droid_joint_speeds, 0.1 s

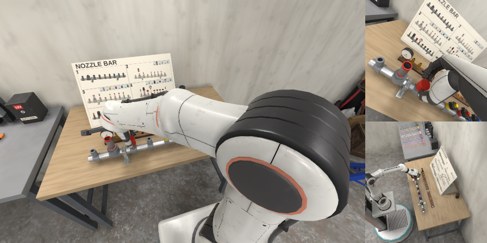R joints -34 -2 122 -47 40 50, 524 248 124, 0 0 -100, 100 1 0, 44, tips 22 34 177, 34 99 178, 9 99 178, -14 57 93, -30 55 84. Torso joints 430. Base. Camera 20 135 680, 69 -20 -70, -28 -96 0

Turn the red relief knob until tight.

[0.00, 0.00, 0.00, 0.00, 0.00, 0.00, 0.71, 0.001, 0.029, 0.000, 0.000, -0.018, 0.000, 0.003, -0.035, 0.000, 0.000, 0.000, 0.000, 0.000, 0.000, 0.000, 0.000, 0.000, 0.000, 0.00]
